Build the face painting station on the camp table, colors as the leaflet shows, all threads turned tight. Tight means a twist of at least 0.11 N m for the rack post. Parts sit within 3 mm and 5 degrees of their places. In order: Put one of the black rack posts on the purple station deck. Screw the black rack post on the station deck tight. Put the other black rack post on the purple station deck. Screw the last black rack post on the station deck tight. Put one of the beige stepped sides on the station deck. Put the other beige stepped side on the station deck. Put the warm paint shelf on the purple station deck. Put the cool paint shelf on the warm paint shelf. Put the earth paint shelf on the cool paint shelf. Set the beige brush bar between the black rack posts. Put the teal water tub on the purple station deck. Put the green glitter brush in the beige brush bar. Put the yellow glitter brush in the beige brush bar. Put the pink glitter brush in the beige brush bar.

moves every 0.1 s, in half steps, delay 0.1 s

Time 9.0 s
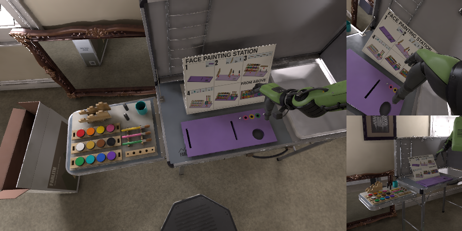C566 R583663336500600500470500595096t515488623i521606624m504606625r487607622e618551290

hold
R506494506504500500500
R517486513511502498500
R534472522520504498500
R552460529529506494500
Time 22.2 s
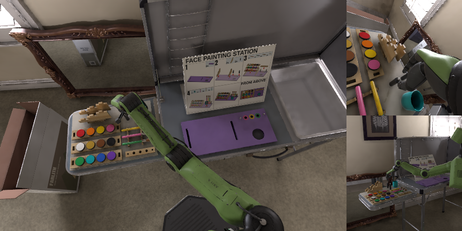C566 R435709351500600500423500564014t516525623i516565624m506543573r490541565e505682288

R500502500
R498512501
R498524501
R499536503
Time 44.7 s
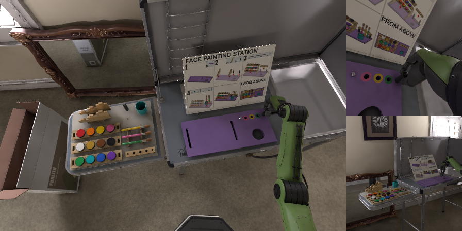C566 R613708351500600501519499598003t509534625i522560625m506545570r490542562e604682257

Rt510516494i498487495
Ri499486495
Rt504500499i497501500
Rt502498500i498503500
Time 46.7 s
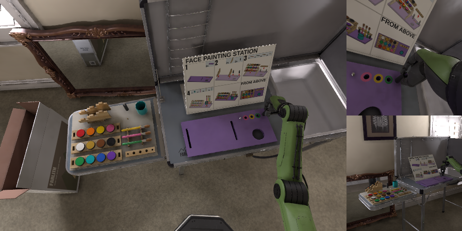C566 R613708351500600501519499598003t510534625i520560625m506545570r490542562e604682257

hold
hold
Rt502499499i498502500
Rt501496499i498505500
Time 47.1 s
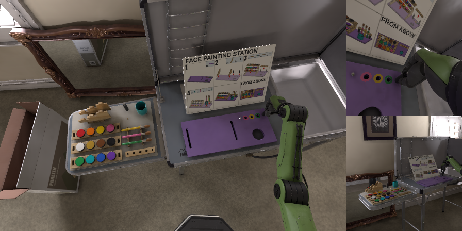C566 R613708351500600501519499598005t515533625i516561625m506545570r490542562e604682257

Ri499505500
Rt496498500i504503500
Rt490501500i509499500
Rt486505500i512495500
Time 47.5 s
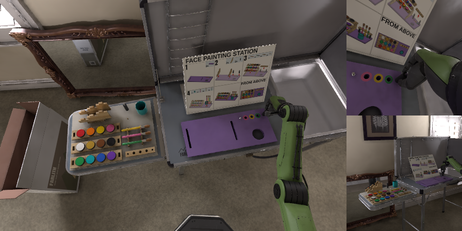C566 R613708351499600501519499598011t514529624i518566625m507545570r490542562e604682257

Rt488506500i510494500
Rt497508500i504492499
Rt506512499i497489497
Rt512515498i493486495
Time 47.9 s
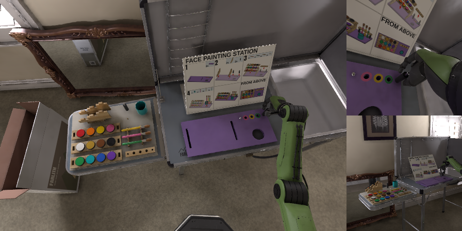C566 R613708351500600501519499598000t502537624i528558624m506545570r490542562e604682257

Rt513509499i494490497
Rt513509498i496491497
Ri496491496
Rt512511496i496490495
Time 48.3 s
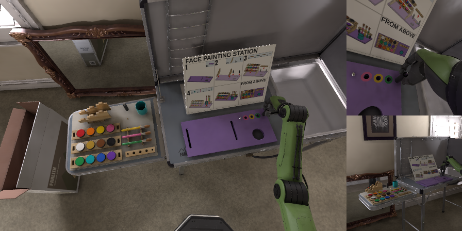C566 R613708351500600501519499598000t506536625i525557625m506545570r490542562e604682257

Rt512513496i495489495
Rt512514495i495488495
hold
Rt511516494i498487495
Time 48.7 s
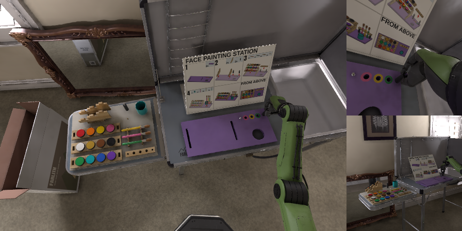C566 R613708351500600501519499598004t510534625i519560625m506545570r490542562e604682257

hold
Rt504500499i498501500
Rt503497500i498504500
Rt502496500i498505500
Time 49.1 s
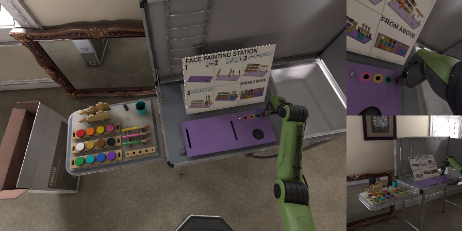C566 R613708351500600501519499598007t515532625i516563625m506545570r490542562e604682257

Rt498497500i501503500
Rt492499500i507501500
Rt487504500i512497500
Rt487507500i512494500
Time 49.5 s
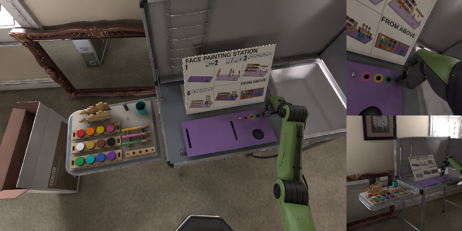C566 R613708351499600501519499598011t511529625i520566625m506545570r490542562e604682257

Rt493508499i506493499
Rt503510499i499490498
Rt510513498i494486496
Rt512514497i494486495
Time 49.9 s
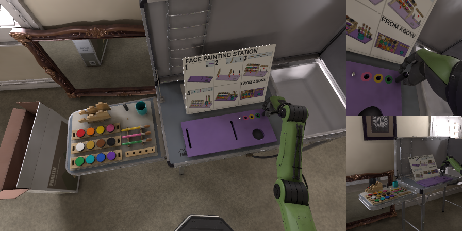C566 R613708351500600501520500598000t503538624i527557624m506545570r490542562e604682257

Rt513509499i495491497
Rt513509498i495491496
Rt513510497
Ri495490495
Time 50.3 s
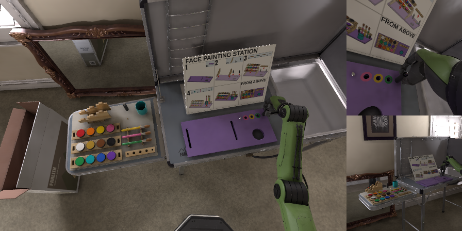C566 R613708351500600501519499598000t507536625i525557625m506545570r490542562e604682257

Rt512513495i495489495
Ri495488495
Rt511516494
Ri498486495
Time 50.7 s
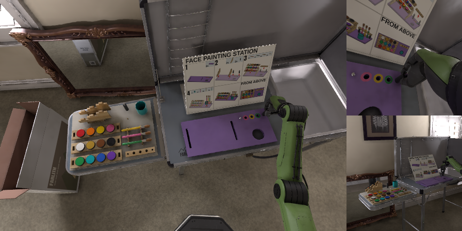C566 R613708351500600501519499598004t512533625i519560625m506545570r490542562e604682257

hold
Rt502499499i498502499
Rt501496499i499505499
Rt499496500i500505500
